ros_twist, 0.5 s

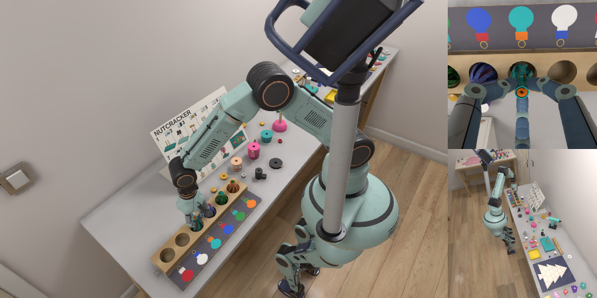R 306 419 92, 0 -1 -100, 53 85 -1, 17, tips 0 -17 146, 13 8 147, -15 9 146. Base. Camera -166 748 970, 49 -53 -70, -77 -63 -6

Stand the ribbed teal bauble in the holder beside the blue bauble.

twist: {linear: {x: -0.002, y: 0.001, z: -0.016}, angular: {x: 0.00, y: 0.00, z: 0.00}}
gripper: {position: 0.003}
thumb: {thumb_x: 0.000, thumb_y: 0.000, thumb_z: 0.000}
index: {index_x: 0.000, index_y: 0.000, index_z: 0.000}
middle: {middle_x: 0.000, middle_y: 0.000, middle_z: 0.000}
cmd_vel: {linear: {x: 0.000, y: 0.000}, angular: {z: 0.000}}
